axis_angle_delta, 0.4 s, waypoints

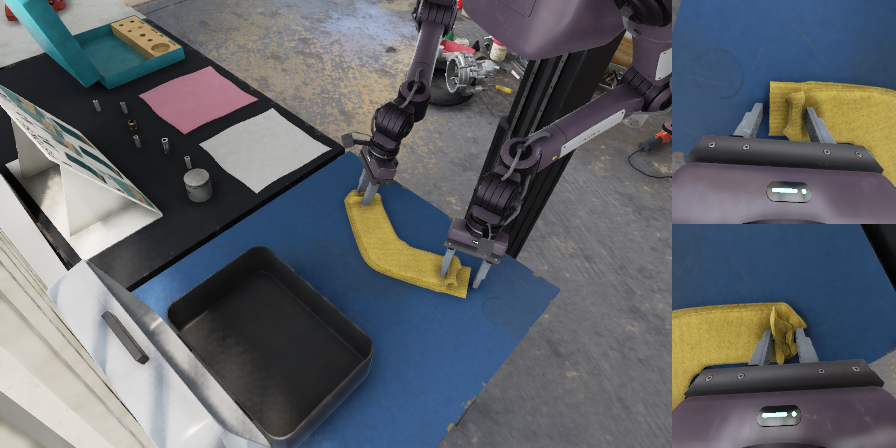R 330 -46 16, 27 1 -96, -16 -99 -6, 33. L 242 243 16, 22 15 -97, 72 -70 5, 60. Base. Camera 729 646 820, -28 -59 -75, -92 39 3

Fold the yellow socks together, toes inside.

right position: 0.2 1.1 -0.3; rotation: -1.00 -0.03 0.03 0.6; gripper: 0.0
left position: 1.0 -0.9 -0.2; rotation: -0.47 -0.77 -0.43 0.3; gripper: 1.1
base: 0.0 0.0 0.0
